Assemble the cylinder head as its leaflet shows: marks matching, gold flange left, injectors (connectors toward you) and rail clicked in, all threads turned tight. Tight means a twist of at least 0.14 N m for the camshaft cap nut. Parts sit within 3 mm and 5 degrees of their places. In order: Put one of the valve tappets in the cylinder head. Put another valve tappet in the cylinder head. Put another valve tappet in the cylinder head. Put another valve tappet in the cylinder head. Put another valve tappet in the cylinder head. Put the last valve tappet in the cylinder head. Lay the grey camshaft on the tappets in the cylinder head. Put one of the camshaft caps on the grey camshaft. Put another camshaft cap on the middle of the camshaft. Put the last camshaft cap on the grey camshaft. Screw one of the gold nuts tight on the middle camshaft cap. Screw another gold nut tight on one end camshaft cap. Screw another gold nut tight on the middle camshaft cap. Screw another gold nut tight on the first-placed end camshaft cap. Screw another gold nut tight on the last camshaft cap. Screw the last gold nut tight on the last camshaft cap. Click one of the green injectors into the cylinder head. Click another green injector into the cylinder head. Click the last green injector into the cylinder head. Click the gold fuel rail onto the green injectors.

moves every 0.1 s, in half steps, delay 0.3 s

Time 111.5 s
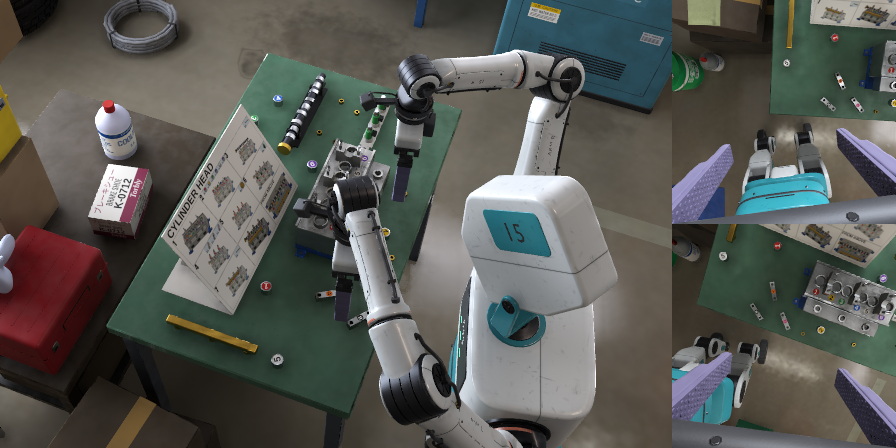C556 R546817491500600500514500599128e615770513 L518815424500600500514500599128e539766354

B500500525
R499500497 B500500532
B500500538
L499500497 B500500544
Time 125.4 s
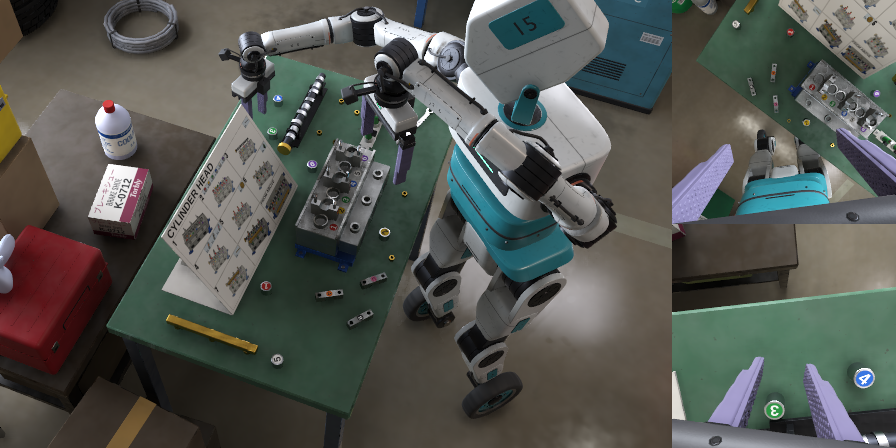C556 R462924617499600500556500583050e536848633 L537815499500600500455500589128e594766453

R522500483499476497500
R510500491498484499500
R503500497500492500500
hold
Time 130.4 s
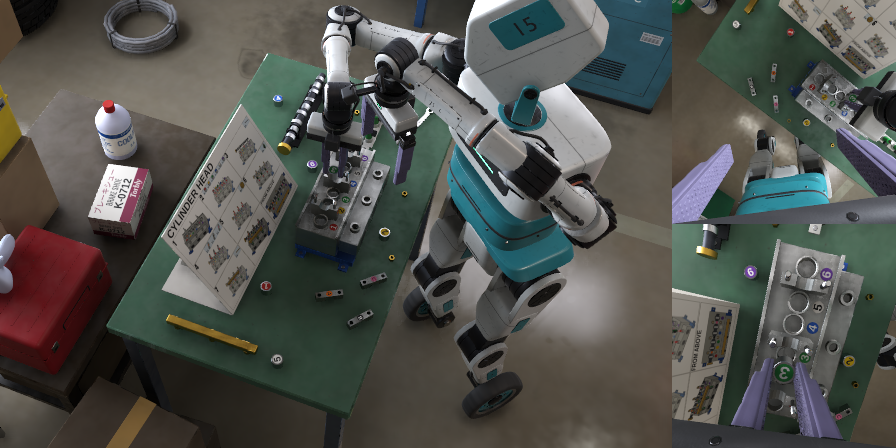C556 R515890540500600501595501467026e518836614 L537815499500600500455500589128e594766454

R500514500
R500504500
hold
hold
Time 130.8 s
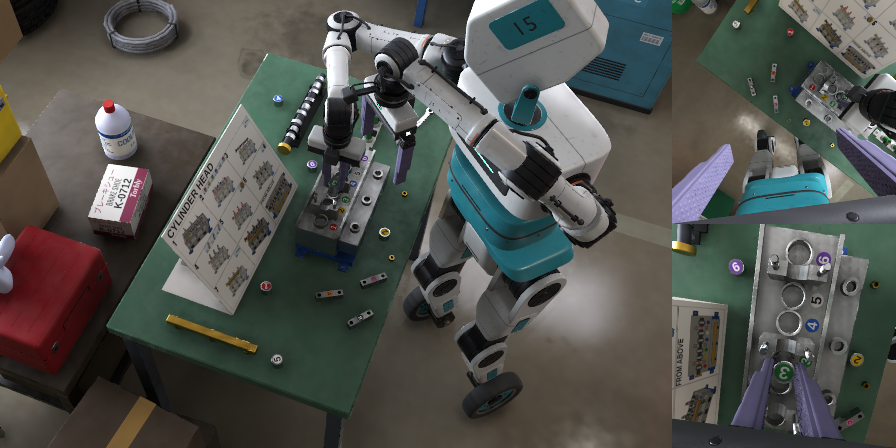C556 R515896540500600500594500466026e519839615 L537815499500600500455500589128e594766454

R498506499
R497514501
R499518502
R500518500
R500520500
R500520500
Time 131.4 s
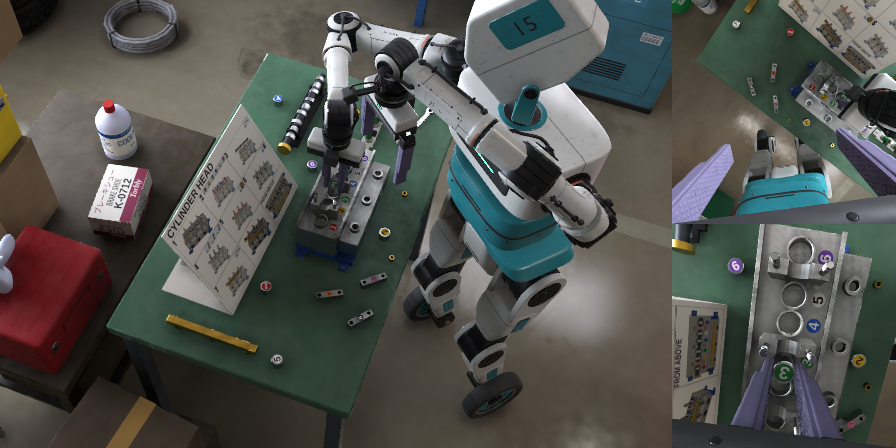C556 R515898540500600500594500466026e519840615 L537815499500600500455500589128e594766453

R500516500
R500510500
hold
R500502500
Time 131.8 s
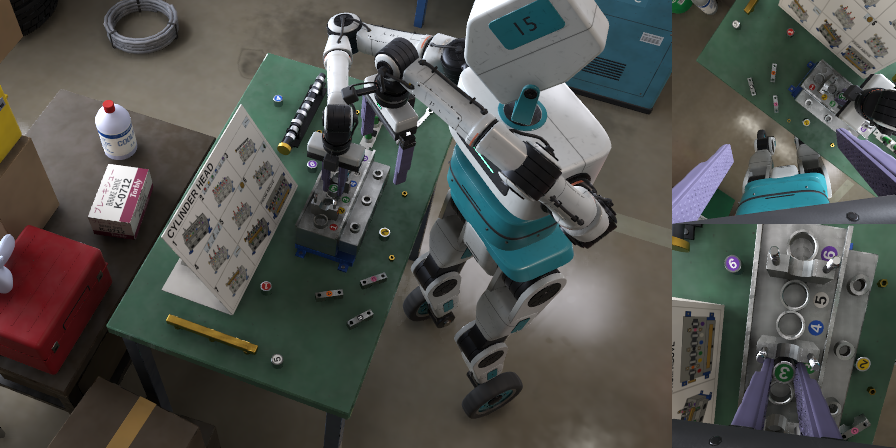C556 R515903540500600500594500466026e520841615 L537815499500600500455500589128e594766453

hold
hold
R500500500500502500516
hold
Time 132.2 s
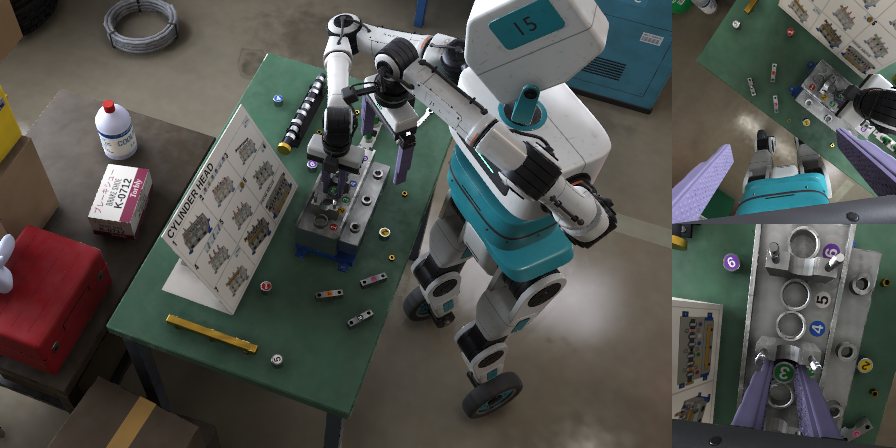C556 R515904540500600500594500466026e520841615 L537815499500600500455500589128e594766454

hold
hold
hold
hold
R500498500
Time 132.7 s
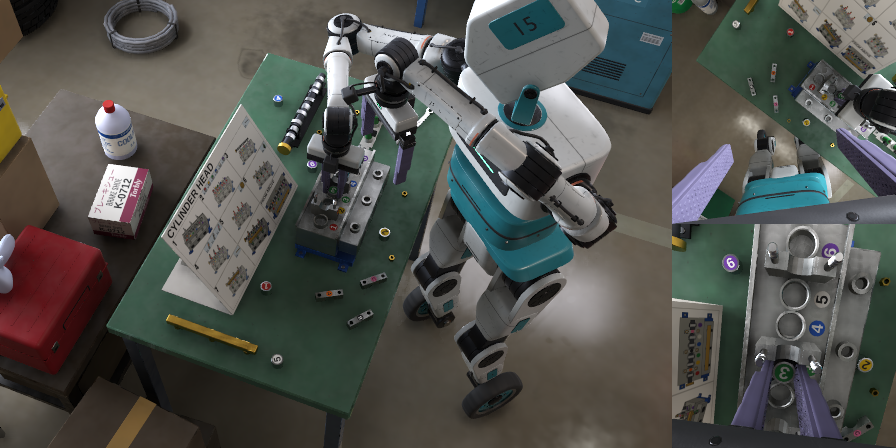C556 R515904540500600500594500465042e520841615 L537815499500600500455500589128e594766454

R500486500
R500468500
R497444501
R494424504501500498508
R486422514501502498500
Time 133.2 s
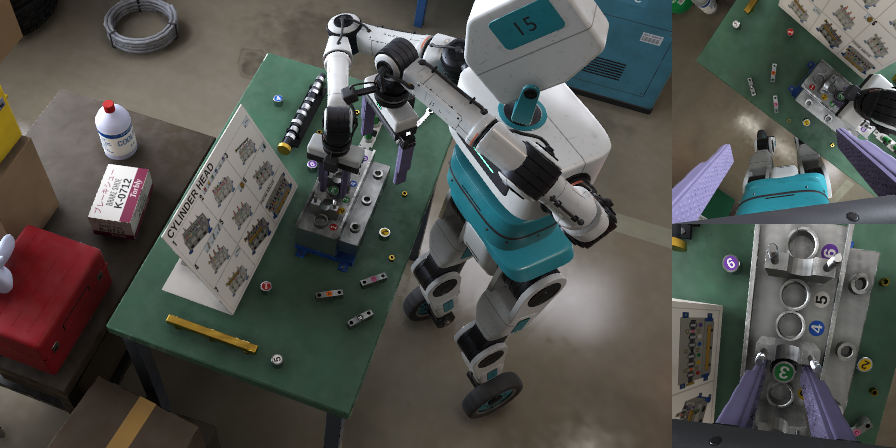C556 R515902540500600500594500465042e519840615 L537815499500600500455500589128e594766454

R476432525500504500500
R458458544500506500500
R440484563500508500500
R427510575500512500500
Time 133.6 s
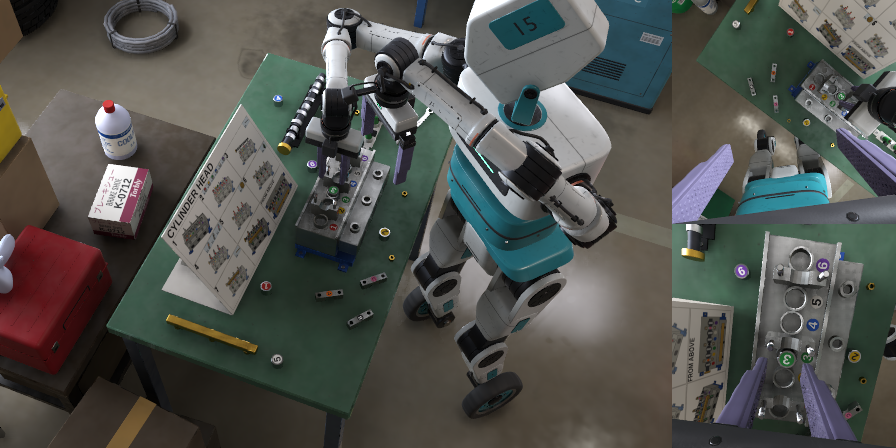C556 R512886542500600500593500464042e519834616 L537815499500600500455500589128e594766453

R421530579500512500500
R431538570502510501500
R447536555502508501500
R468530533
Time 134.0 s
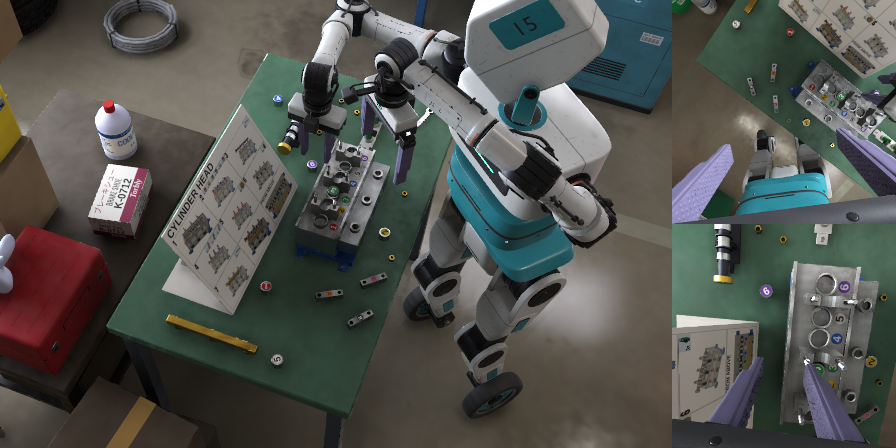C556 R499884556500600499591499458050e526833626 L537815499500600500455500589128e594766453

R484524515501502503500
R493514506
hold
hold
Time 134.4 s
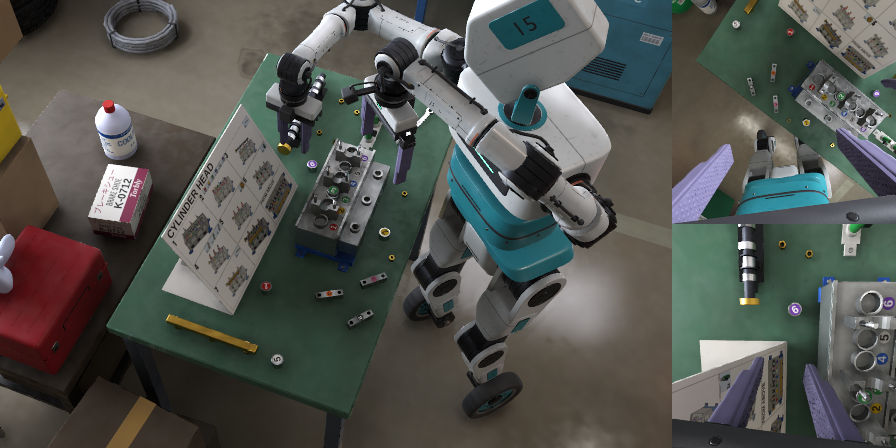C556 R489891567501600500589499454050e529834630 L537815499500600500455500589128e594766453

hold
B500500497
B500500487
B500500473
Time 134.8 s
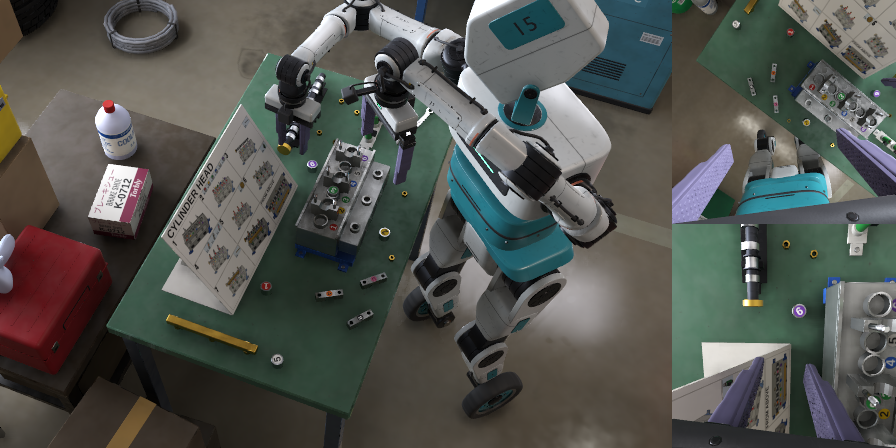C556 R488893567500600500588500453050e529834630 L537815499500600500455500589128e594766454

R501500503 B500500459
L499500504 B500500448
B500500438
B500500432
